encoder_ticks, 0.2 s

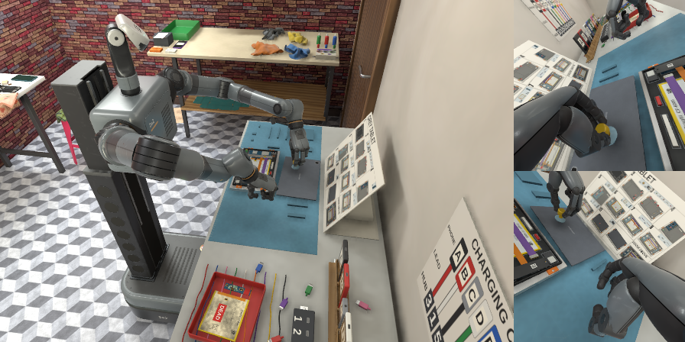R joints 109 64 -128 131 42 -38 96, 491 -79 85, -12 1 -99, 95 31 -11, 14, tips 17 25 107, 26 68 109, 6 44 75, -13 40 67. L joints 38 55 -37 98 86 -61 -31, 602 178 60, 1 -5 -100, -43 90 -5, 14, tips 17 -29 124, 25 -59 125, 6 -58 124, -14 -43 56. Torso joints 620. Base. Camera 608 -926 950, -12 75 -65, 99 14 -1
3284,2779,589,3543,2531,1617,3145,14,17,25,107,26,68,109,6,44,75,-13,40,67,2476,2677,1629,3160,3025,1352,1701,14,17,-29,124,25,-59,125,6,-58,124,-14,-43,56,620,0,0,2048

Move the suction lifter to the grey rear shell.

3258,2776,617,3535,2537,1642,3064,11,18,27,107,26,65,108,6,44,74,-13,40,67,2475,2677,1629,3159,3025,1353,1700,0,22,-63,109,23,-38,116,6,-44,117,-14,-43,56,620,0,0,2048
